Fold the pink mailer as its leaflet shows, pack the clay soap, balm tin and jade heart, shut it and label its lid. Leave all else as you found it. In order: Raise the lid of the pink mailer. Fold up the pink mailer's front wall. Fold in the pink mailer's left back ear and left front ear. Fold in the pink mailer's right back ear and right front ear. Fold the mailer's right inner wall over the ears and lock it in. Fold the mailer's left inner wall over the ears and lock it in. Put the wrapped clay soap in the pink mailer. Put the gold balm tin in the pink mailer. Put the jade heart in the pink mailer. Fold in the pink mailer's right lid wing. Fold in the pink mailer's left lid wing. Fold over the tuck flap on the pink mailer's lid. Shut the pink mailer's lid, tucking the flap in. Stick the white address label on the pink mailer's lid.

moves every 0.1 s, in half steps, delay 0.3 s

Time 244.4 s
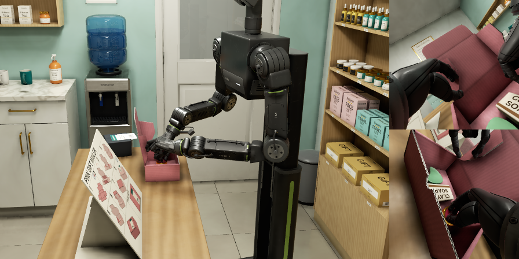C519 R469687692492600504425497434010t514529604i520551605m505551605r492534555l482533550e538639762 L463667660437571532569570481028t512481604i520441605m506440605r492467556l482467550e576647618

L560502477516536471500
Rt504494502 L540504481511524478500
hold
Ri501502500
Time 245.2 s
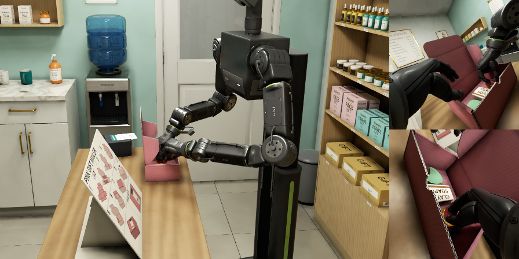C519 R469687692492600505425497434009t514529604i520551606m505551605r492534555l482533550e538639762 L477667656463575555573560469028t512481604i520440605m506440605r492467556l482467550e570634583

Rt502492502
Ri500501500 L494502500
Rt502491502 L492502499
hold
Rt502491502
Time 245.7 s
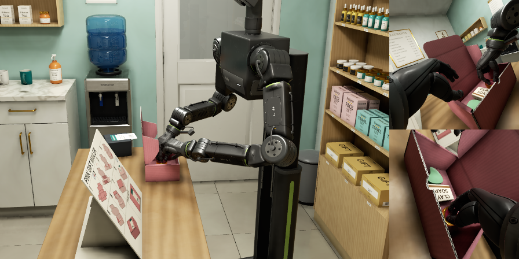C519 R469687692492600505425497434009t514529604i520551605m505551605r492534555l482533550e538639762 L477667656463575555573560468028t512481604i520440605m506440605r492467556l482467550e569634582

Rt502490502
hold
Rt501490502
hold
Rt501489502
hold
R501524504
hold
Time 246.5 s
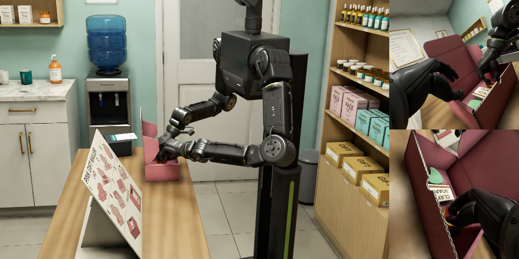C519 R469687692492600505425497434010t513529604i520551605m505551605r492534555l482533550e538639762 L477667655463575555573560468028t512481604i520440605m506440605r492467556l482467550e569634582

Rt501489502
Ri500501501
hold
R501526504t501489502
R503524505t501487502i500504501m500502500 Lt500501500i500499500m500499500
R502498507t501481501i500511500m500507500 L503486518497506491500t500503500i500498500m500498500
R502460507t502473500i500519500m500513500 L508466534492512479500i500498500
R504426506501496498500t502466499i500522500m500516500 L514450549490518467500
R511400504499490497500t500483498i500521499m500518500 L517440552487520462500
R524416504497480495500t499494500i500514500m500516500 L509432551486510466500
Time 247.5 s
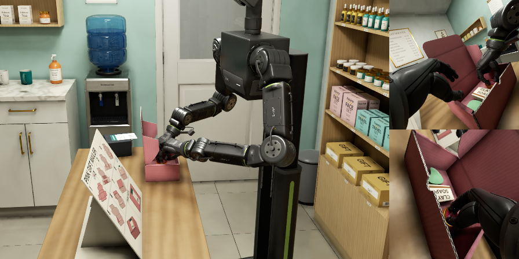C519 R469686692493600505425498434032t513514605i520558605m505557605r492534555l482533550e538639762 L477665658468577556575557466032t512483604i520439605m506438605r492467556l482467550e570636586

R536446505496468492500t499502501i500507500 L494424544486496472500
R544472506495458488500t500503501 L478422535486478485500
R548486507494452486500t499503500i500499500 L466422527487464494500
R550490508492452485500 L460424521489458501500
